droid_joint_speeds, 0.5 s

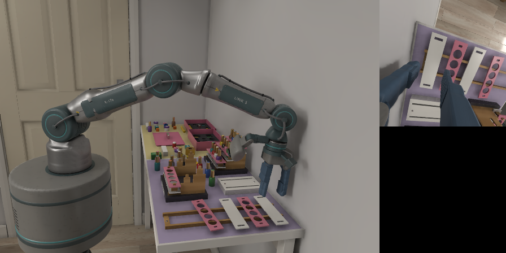R joints 46 59 50 -3 77 -113, 517 -519 859, -12 5 -99, -92 37 13, 50. Torso joints 100. Base. Camera -150 -1065 1305, 54 80 -28, 83 -55 3

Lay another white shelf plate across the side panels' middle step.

[0.00, 0.07, -0.02, 0.00, -0.05, 0.00, 0.44, 0.000, 0.000, 0.000, 0.000]
